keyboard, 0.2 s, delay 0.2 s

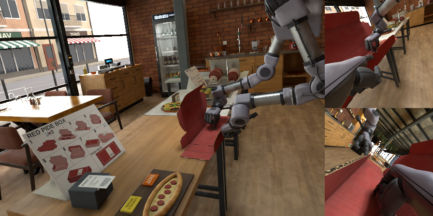R 246 527 1309, -25 89 -38, -48 -45 -75, 0, tips 21 44 80, 20 48 125, 5 43 74, -11 40 66, -27 37 59. L 315 512 1089, 23 96 17, 37 8 -92, 0, tips 33 -78 94, 30 -144 96, 5 -40 64, -11 -38 59, -27 -36 54. Base. Camera 1339, -3 27 96, 99 11 0

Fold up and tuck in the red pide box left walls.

L> a19 r5 w1 k4 e5 j4 z2
